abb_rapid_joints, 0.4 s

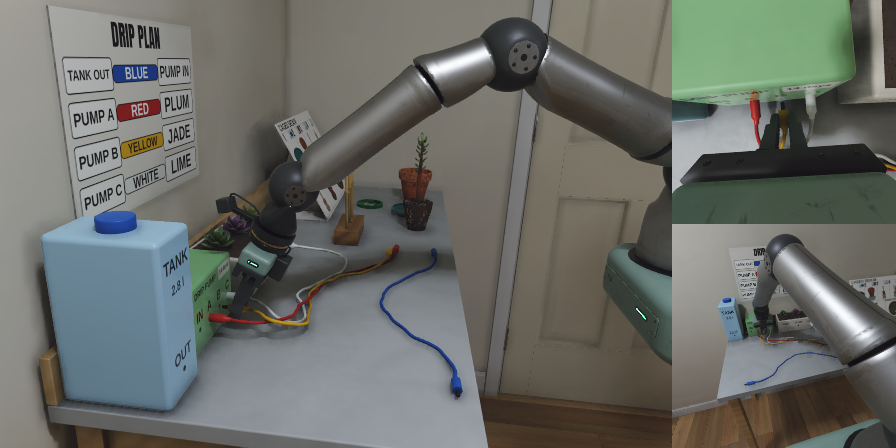R joints -16 59 -4 70 -5 28 19, 765 148 48, 41 0 -91, -1 -100 0, 12. Torso joints 552. Base. Camera 498 887 435, 14 -94 -30, -99 -15 2
MoveAbsJ [-15.5,59.1,-4.1,69.6,-5.4,27.8,19.1], vmax, fine, tool0;
g_MoveTo 12.4;
Set_torso [552.1];
Set_base [0.0,0.0,0.0];

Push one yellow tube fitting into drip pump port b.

MoveAbsJ [-15.0,60.7,-3.8,66.2,-5.3,29.5,18.6], vmax, fine, tool0;
g_MoveTo 0.4;
